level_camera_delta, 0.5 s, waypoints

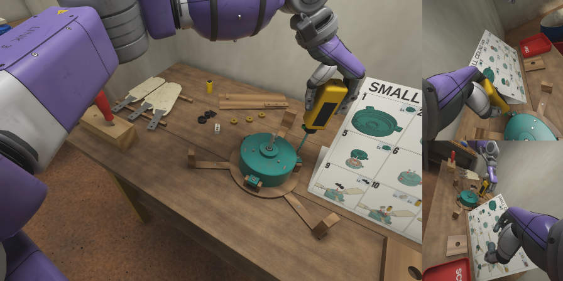R 478 169 55, 0 100 0, -34 0 94, 16, tips 17 25 106, 17 69 108, 6 44 74, -10 40 66. L 237 263 345, -1 100 -6, -99 -1 12, 36, tips 15 -19 125, 20 -71 126, 4 -70 125, -12 -66 122. Base. Head 32 47. Camera 491, 0 73 68, 100 0 0

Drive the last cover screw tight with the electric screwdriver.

R500500500500500500501t500500500i500500500m500500500r500500500 L501497501500398499485t500473493i500516496m501508498r501503499 B500500500
